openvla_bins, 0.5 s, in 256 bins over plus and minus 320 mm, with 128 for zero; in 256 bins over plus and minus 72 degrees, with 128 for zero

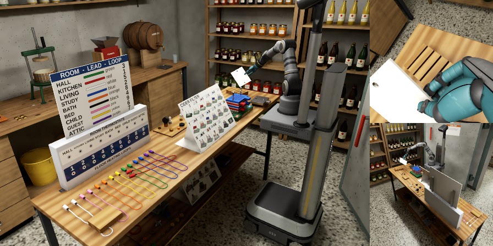R 475 -385 2164, -84 53 12, 27 22 94, 0, tips 13 34 103, 18 44 105, 3 45 105. Base. Camera 823, -4 -90 -44

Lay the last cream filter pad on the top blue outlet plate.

131 129 114 96 161 179 0 128 128 128 128 128 128 128 128 128 128 128 128
